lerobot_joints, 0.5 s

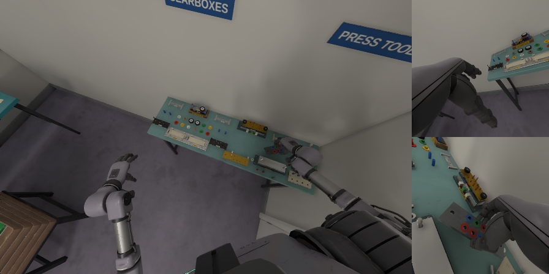R joints -38 47 96 20 -22 32, 291 -527 101, 0 -1 -100, 99 -14 0, 44, tips 14 16 124, 23 74 125, 5 75 126, -12 43 56, -28 40 51. L joints -14 14 123 22 -59 -7, 435 277 232, 21 -9 -97, -94 24 -23, 96, tips 15 12 123, 26 -105 124, 5 -106 125, -16 -106 122, -40 -102 103. Torso joints 645. Base. Camera 212 -19 933, 34 -12 -93, -35 -94 0
{"right_j1.pos": -37.8, "right_j2.pos": 46.7, "right_j3.pos": 96.4, "right_j4.pos": 20.4, "right_j5.pos": -22.0, "right_j6.pos": 32.3, "right_grip.pos": 46, "right_thumb_x.pos": 14.0, "right_thumb_y.pos": 15.7, "right_thumb_z.pos": 124.4, "right_index_x.pos": 23.0, "right_index_y.pos": 74.4, "right_index_z.pos": 125.4, "right_middle_x.pos": 5.0, "right_middle_y.pos": 74.6, "right_middle_z.pos": 125.6, "right_ring_x.pos": -11.8, "right_ring_y.pos": 42.7, "right_ring_z.pos": 55.9, "right_little_x.pos": -27.7, "right_little_y.pos": 39.8, "right_little_z.pos": 50.9, "left_j1.pos": -14.1, "left_j2.pos": 14.3, "left_j3.pos": 123.2, "left_j4.pos": 22.0, "left_j5.pos": -58.5, "left_j6.pos": -6.6, "left_grip.pos": 100, "left_thumb_x.pos": 15.0, "left_thumb_y.pos": 12.0, "left_thumb_z.pos": 123.1, "left_index_x.pos": 25.9, "left_index_y.pos": -105.4, "left_index_z.pos": 124.4, "left_middle_x.pos": 5.0, "left_middle_y.pos": -106.2, "left_middle_z.pos": 125.3, "left_ring_x.pos": -16.1, "left_ring_y.pos": -106.4, "left_ring_z.pos": 121.7, "left_little_x.pos": -39.7, "left_little_y.pos": -102.0, "left_little_z.pos": 103.2, "t1.pos": 645.5, "forward.pos": 0.0, "left.pos": 0.0, "turn_left.pos": 0.0}

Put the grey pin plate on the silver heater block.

{"right_j1.pos": -41.2, "right_j2.pos": 57.4, "right_j3.pos": 98.9, "right_j4.pos": 61.4, "right_j5.pos": -17.4, "right_j6.pos": -13.1, "right_grip.pos": 30, "right_thumb_x.pos": 18.0, "right_thumb_y.pos": 50.3, "right_thumb_z.pos": 114.4, "right_index_x.pos": 22.0, "right_index_y.pos": 57.0, "right_index_z.pos": 121.4, "right_middle_x.pos": 5.0, "right_middle_y.pos": 56.7, "right_middle_z.pos": 119.6, "right_ring_x.pos": -11.6, "right_ring_y.pos": 42.7, "right_ring_z.pos": 55.8, "right_little_x.pos": -27.4, "right_little_y.pos": 39.8, "right_little_z.pos": 51.1, "left_j1.pos": -14.0, "left_j2.pos": 14.0, "left_j3.pos": 123.1, "left_j4.pos": 21.9, "left_j5.pos": -58.5, "left_j6.pos": -6.8, "left_grip.pos": 100, "left_thumb_x.pos": 15.0, "left_thumb_y.pos": 11.9, "left_thumb_z.pos": 123.1, "left_index_x.pos": 25.9, "left_index_y.pos": -105.4, "left_index_z.pos": 124.4, "left_middle_x.pos": 5.0, "left_middle_y.pos": -106.2, "left_middle_z.pos": 125.3, "left_ring_x.pos": -16.1, "left_ring_y.pos": -106.3, "left_ring_z.pos": 121.7, "left_little_x.pos": -39.7, "left_little_y.pos": -102.0, "left_little_z.pos": 103.2, "t1.pos": 645.7, "forward.pos": 0.0, "left.pos": 0.1, "turn_left.pos": 0.0}
